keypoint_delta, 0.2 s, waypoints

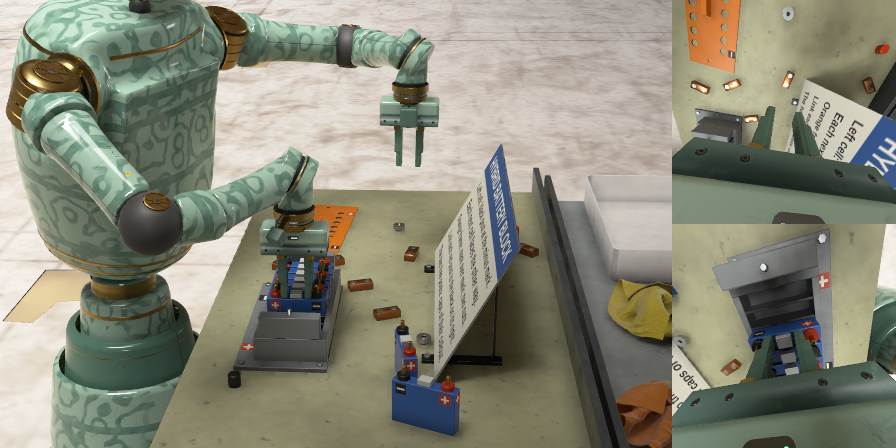R -81 782 1620, -1 100 0, -100 -1 9, 29. L 130 662 1946, -1 100 -1, 99 1 -12, 26. Base. Camera 875, -1 38 93, 100 2 0

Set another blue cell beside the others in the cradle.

R500495501495499499504499498 L499501500 B500500500
